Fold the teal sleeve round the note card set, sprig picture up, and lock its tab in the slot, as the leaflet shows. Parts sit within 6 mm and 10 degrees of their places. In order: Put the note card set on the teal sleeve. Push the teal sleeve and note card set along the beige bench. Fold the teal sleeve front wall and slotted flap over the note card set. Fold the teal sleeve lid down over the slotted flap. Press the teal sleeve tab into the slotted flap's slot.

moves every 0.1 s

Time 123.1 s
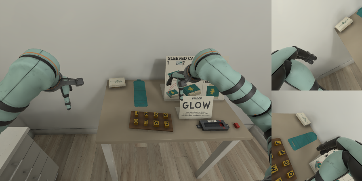C541 R540597361500600500466500594080t513490603i518589604m503590605e604586302 L439588340500600500534500406081t513510603i518411604m503411605e398582275 E480538

R499498498 L499498498
B500503494
B502510479
L499499498 B504519462
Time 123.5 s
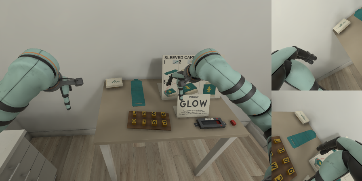C541 R540597360500600500466500594080t513490603i518589604m503590605e602586304 L438588339500600500534500406081t513510603i518411604m503411605e397582273 E480538

B505525451
B505526447
L497499498 B505523452
R502499500 B503517466
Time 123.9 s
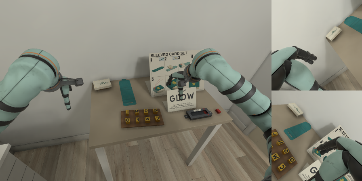C541 R540596361500600500466500594080t513490603i518589604m503590605e605586303 L439588340500600500534500406081t513510603i518411604m503411605e399582275 E480538

B501508485
B500502496
B500500498
B501501497
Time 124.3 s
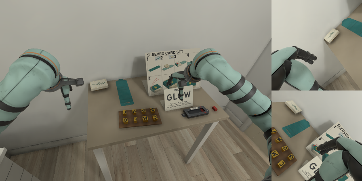C541 R540597361500600500466500594080t513490603i518589604m503590605e603586302 L438588340500600500534500406081t513510603i518411604m503411605e397582274 E480538

B501503496
B500504494
B500504492
B501504491
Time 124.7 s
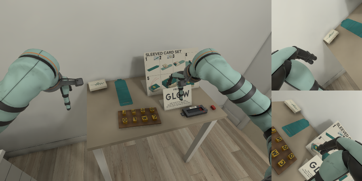C541 R540596361500600500466500594080t513490603i518589604m503590605e604586303 L439588340500600500534500406081t513510603i518411604m503411605e399582275 E480538

B501505489
B501506488
B501506487
B501507486
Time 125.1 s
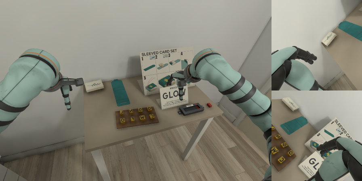C541 R540597361500600500466500594080t513490603i518589604m503590605e604586303 L438588340500600500534500406081t513510603i518411604m503411605e398582274 E480538

B501508485
B502508485
B502508484
B501508483
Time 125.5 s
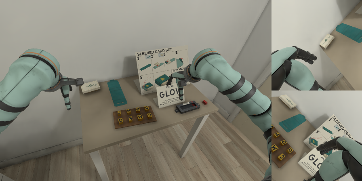C541 R540597361500600500466500594080t513490603i518589604m503590605e604586303 L439588340500600500534500406081t513510603i518411604m503411605e398582275 E480538

B501508483
B502509483
B502509483
B501509482
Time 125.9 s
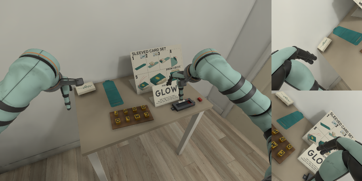C541 R540597361500600500466500594080t513490603i518589604m503590605e604586303 L439588340500600500534500406081t513510603i518411604m503411605e398582274 E480538

B501508482
B502508483
B502508484
B501508484
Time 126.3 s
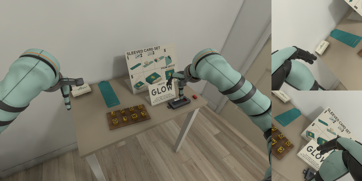C541 R540597361500600500466500594080t513490603i518589604m503590605e604586303 L439588340500600500534500406081t513510603i518411604m503411605e398582274 E480538

B501508484
B501508485
B501507487
B501506488
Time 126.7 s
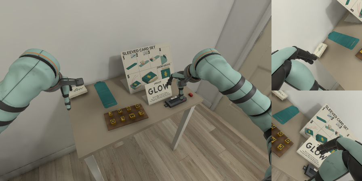C541 R540596361500600500466500594080t513490603i518589604m503590605e604586303 L439588340500600500534500406081t513510603i518411604m503411605e399582275 E480538

B501506488
B501505489
B501504491
B501504492
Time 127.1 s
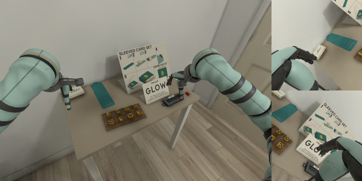C541 R540597361500600500466500594080t513490603i518589604m503590605e604586303 L439588340500600500534500406081t513510603i518411604m503411605e398582275 E480538

B500503494
B500502495
B500502497
B500501498
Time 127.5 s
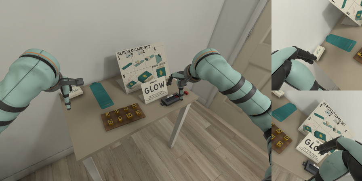C541 R540597361500600500466500594080t513490603i518589604m503590605e604586303 L439588340500600500534500406081t513510603i518411604m503411605e398582275 E480538

hold
hold
hold
hold
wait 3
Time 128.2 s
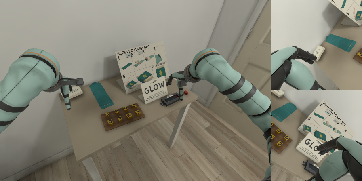C541 R540597361500600500466500594080t513490603i518589604m503590605e604586303 L439588340500600500534500406081t513510603i518411604m503411605e398582275 E480538

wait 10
E501500
E511503
E533509
E561518
E591526
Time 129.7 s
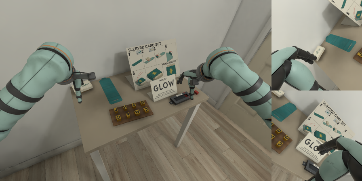C542 R550596357500600500474500596080t513490603i518589604m503590605e609585294 L447588344500600500526500403081t513510603i518411604m503411605e402582282 E485540

E618534
E640540
E655544
E662546
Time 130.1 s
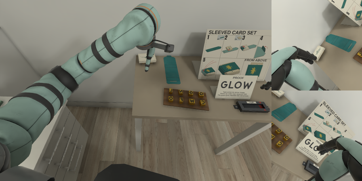C552 R612593307500600500533500594080t513490603i518589604m503590605e625582221 L520585354500600500467500406081t513510603i518411604m503411605e448579329 E519550

E662546
E654544
E638539
E616533
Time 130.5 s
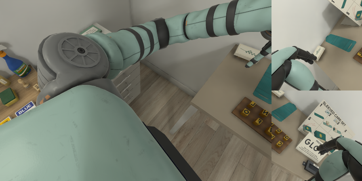C561 R634591229500600500581500558080t513490603i518589604m503590605e595580152 L586582321500600500419500442081t513510603i518411604m503411605e512576342 E554559

E589525
E557516
hold
hold
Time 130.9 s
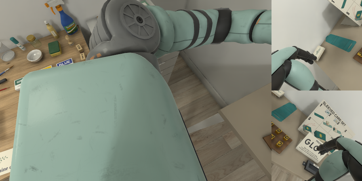C566 R622589181500600500597500524080t513490603i518589604m503590605e558578124 L611581284500600500403500476081t513510603i518411604m503411605e551575331 E576566

hold
hold
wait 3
E491494
E468479
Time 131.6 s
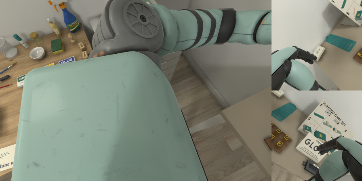C566 R621589179500600500597500523080t513490603i518589604m503590605e556578123 L612581283500600500403500477081t513510603i518411604m503411605e552575330 E577566

E435458
E403437
E378421
E366413
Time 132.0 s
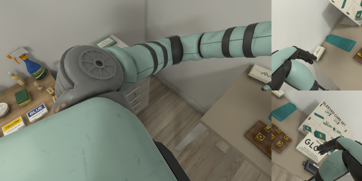C554 R633593223500600500583500555080t513490603i518589604m503590605e592582147 L588584317500600500417500445081t513510603i518411604m503411605e516578340 E556552

E368414
E385425
E414444
E449467
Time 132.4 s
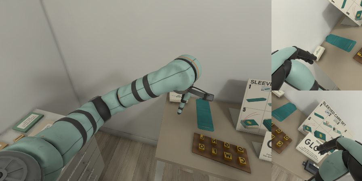C537 R623598285500600500548500588080t513490603i518589604m503590605e621587198 L540590347500600500452500412081t513510603i518411604m503411605e464583334 E529534

hold
hold
hold
hold
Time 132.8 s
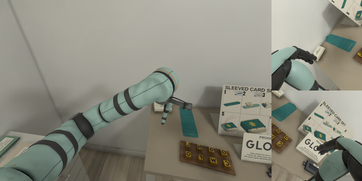C532 R615599299500600500537500593080t513490603i518589604m503590605e624588214 L525591351500600500463500407081t513510603i518411604m503411605e451585329 E522530

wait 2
B501499499
B506493496
B516484491
B526474486
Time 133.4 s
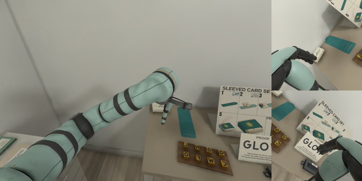C532 R616598300500600500537500593080t513490603i518589604m503590605e628589215 L525591351500600500463500407081t513510603i518411604m503411605e456585330 E522530

B533465482
B538460479
B540459477
B539460478
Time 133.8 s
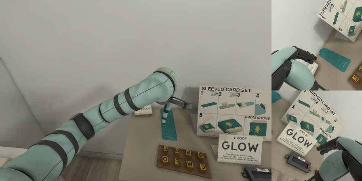C532 R615600300499600499537501593080t513490603i518589604m503590605e623589214 L525591351499600500463499407081t513510603i518411604m503411605e451585328 E522530

B534465481
B526473485
B516482490
B507493496
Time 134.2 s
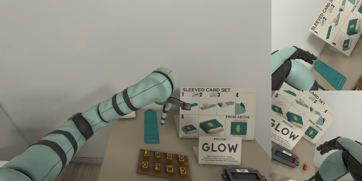C533 R613600299499600500537501593080t513490603i518589604m503590605e622588212 L523591350499600500463499407081t513510603i518411604m503411605e448585327 E522530

hold
hold
hold
hold
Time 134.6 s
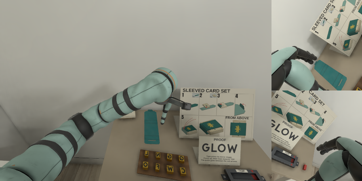C532 R615599299500600500537500593080t513490603i518589604m503590605e626588214 L525591351500600500463500407081t513510603i518411604m503411605e453585329 E522530

hold
hold
hold
hold
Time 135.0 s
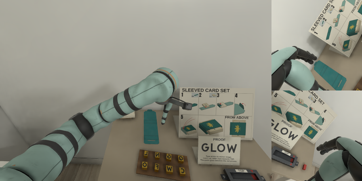C532 R615600299500600500537500593080t513490603i518589604m503590605e624588214 L524591351500600500463500407081t513510603i518411604m503411605e451585328 E522530

hold
hold
R500503500e504495498 L500503500e497497503
R500508500e508490494 L500508500e492494508
